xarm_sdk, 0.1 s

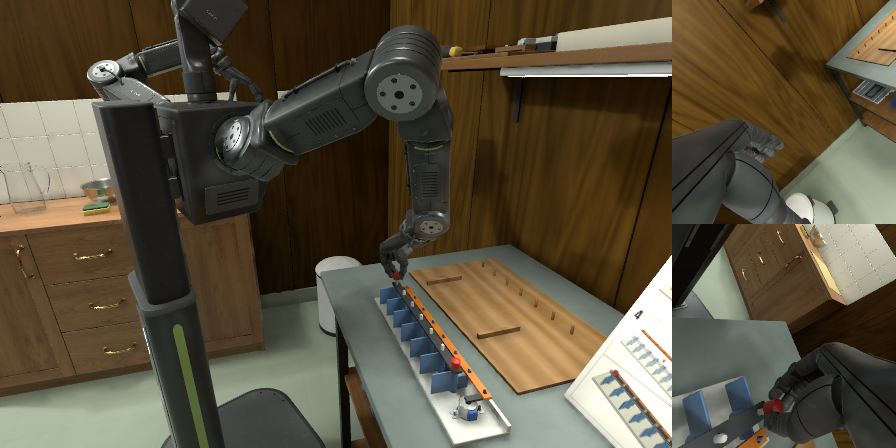R 332 -310 885, 19 3 -98, -12 99 0, 9, tips 13 26 105, 20 49 106, 5 48 106, -8 35 53, -18 34 48. L 292 360 1231, 0 0 -100, -90 43 0, 81, tips 13 10 103, 18 -89 104, 3 -90 105, -11 -90 102, -24 -88 86. Camera -208 -868 1310, 52 77 -36, 82 -58 -4
right.set_servo_cartesian([331.6, -310.0, 885.2, 179.7, 10.8, -173.2])
right.set_gripper_position(99)
right.move_thumb(12.6, 26.5, 104.9)
right.move_index(20.0, 49.0, 105.9)
right.move_middle(4.9, 47.8, 106.1)
right.move_ring(-8.0, 34.5, 52.5)
right.move_little(-18.1, 33.6, 47.8)
left.set_servo_cartesian([292.0, 359.6, 1230.7, 179.9, -0.3, -115.3])
left.set_gripper_position(850)
left.move_thumb(12.7, 10.4, 103.3)
left.move_index(17.7, -89.1, 104.2)
left.move_middle(3.3, -89.6, 105.2)
left.move_ring(-10.5, -90.1, 102.1)
left.move_little(-23.7, -87.9, 85.7)

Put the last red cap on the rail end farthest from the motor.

right.set_servo_cartesian([332.4, -309.9, 881.8, 179.3, 10.6, -173.3])
right.set_gripper_position(0)
right.move_thumb(12.6, 30.5, 104.1)
right.move_index(19.7, 47.1, 105.4)
right.move_middle(4.9, 45.6, 105.3)
right.move_ring(-8.0, 34.6, 52.4)
right.move_little(-18.0, 33.6, 47.7)
left.set_servo_cartesian([292.1, 359.5, 1230.7, 179.9, -0.4, -115.3])
